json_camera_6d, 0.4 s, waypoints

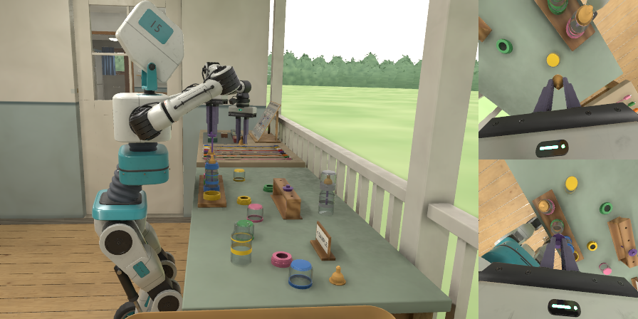R -116 -123 1646, -2 98 21, 86 12 -49, 14. L 12 -91 1853, -2 98 21, -89 -12 44, 24. Base. Camera 493, 2 -98 -21
{"right": {"position": [-0.116, -0.123, 1.646], "rotation": [0.507, -0.170, 0.845, 0.862, 0.123, -0.492], "gripper": 0.014}, "left": {"position": [0.012, -0.091, 1.853], "rotation": [-0.451, 0.179, -0.874, -0.892, -0.118, 0.436], "gripper": 0.024}, "base": [0.000, 0.000, 0.000]}

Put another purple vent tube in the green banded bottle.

{"right": {"position": [-0.122, -0.069, 1.662], "rotation": [0.490, -0.176, 0.854, 0.872, 0.127, -0.474], "gripper": 0.012}, "left": {"position": [0.012, -0.091, 1.853], "rotation": [-0.443, 0.180, -0.878, -0.896, -0.116, 0.429], "gripper": 0.022}, "base": [0.000, 0.000, 0.000]}
